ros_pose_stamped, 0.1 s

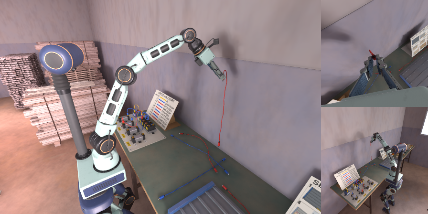R 671 -162 614, 64 -29 -71, -41 -91 0, 12. Base. Camera -15 -695 818, 45 78 -43, 86 -50 -2
pose: {position: {x: 0.6715, y: -0.1617, z: 0.6143}, orientation: {x: 0.905, y: -0.195, z: 0.370, w: 0.080}}
gripper: {position: 0.0124}
base: {forward: 0.0000, left: 0.0000, turn_left: 0.000}

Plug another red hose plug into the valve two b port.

pose: {position: {x: 0.6714, y: -0.1617, z: 0.6144}, orientation: {x: 0.905, y: -0.195, z: 0.370, w: 0.080}}
gripper: {position: 0.0000}
base: {forward: 0.0000, left: -0.0002, turn_left: 0.000}
